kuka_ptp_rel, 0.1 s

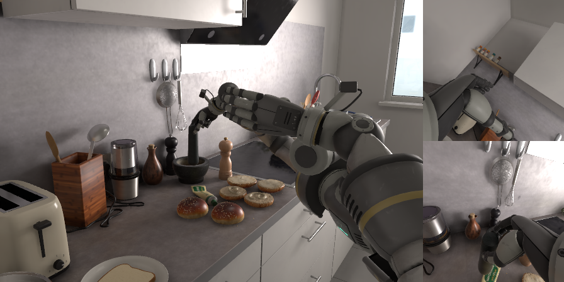R joints 28 91 52 108 60 -108 97, 576 -545 1158, 52 5 -85, 8 -100 -1, 28, tips 13 18 104, 21 59 105, 5 59 105, -9 36 47, -18 35 43. L joints 138 62 -43 135 -120 52 -43, 540 84 1356, 27 -96 4, -92 -27 -28, 81, tips 13 10 103, 18 -89 104, 3 -90 105, -11 -90 102, -24 -88 86. Torso joints 105. Camera 714 713 1443, -15 -96 -25, -99 16 0

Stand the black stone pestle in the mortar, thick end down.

R: PTP_REL {A1 -0.43, A2 1.03, A3 -0.80, A4 -3.38, A5 -2.02, A6 0.04, A7 0.68}
R: GRIP(13.6)
